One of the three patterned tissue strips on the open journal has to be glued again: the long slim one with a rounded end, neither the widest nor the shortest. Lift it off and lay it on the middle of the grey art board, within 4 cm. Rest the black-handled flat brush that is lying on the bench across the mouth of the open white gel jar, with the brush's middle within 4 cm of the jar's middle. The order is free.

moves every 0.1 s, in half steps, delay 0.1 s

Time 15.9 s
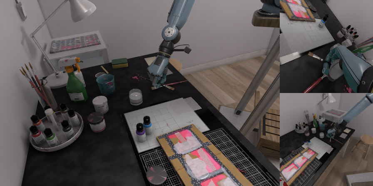C537 R513628435500600500434500425000t518537606i519556607m507545563r490542556l478542551e579507501

R479438483499504498500
R460434469498506497500e538474417
R436446452497510495500
R419462441495512496500
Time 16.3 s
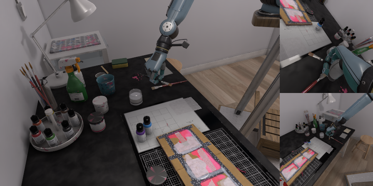C537 R510620433501600499432500427000t518537606i519556607m507545563r490542556l478542551e582503495

R409480433495512496500
R406494433495512496500
R416514436
R430532446499506498500
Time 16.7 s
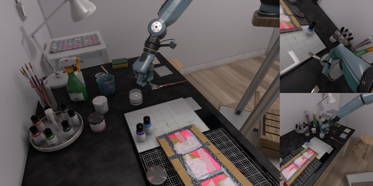C537 R496617423504600497427501431000t518537606i519556607m507545563r490542556l478542551e584510479

R453544462
R474544479498502501500
R489536491
R496524498
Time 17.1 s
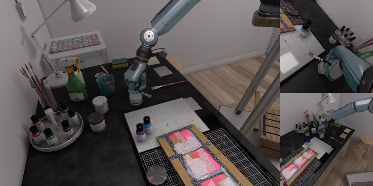C537 R488624417505600496426501432000t518537606i519556607m507545563r490542556l478542551e581525472

R500512500
hold
hold
Rt500503499i500496499r500501500
Rt500501500i500499500r500501500
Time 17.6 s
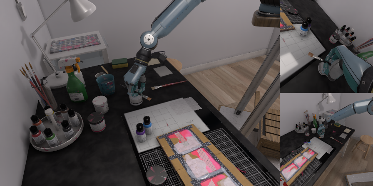C537 R488626417504600495426500433000t518537606i519556607m507545563r490542556l478542551e580527472

Rt500499500i500501500r500499500
Rr500499500
Rt500499500i500501500
Rt500499500i500501500
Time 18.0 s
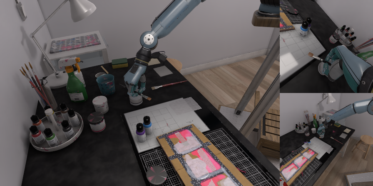C537 R488626417504600495426500433000t517536606i519557607m507545563r490542556l478542551e580527472

Rt500496500i500504500
Rt500493501i499508501m500499503r500499502l500499502
Rt500492501i498509501m500499506r500499504l500499503
Rt500493502i498508502m499500507l501497504
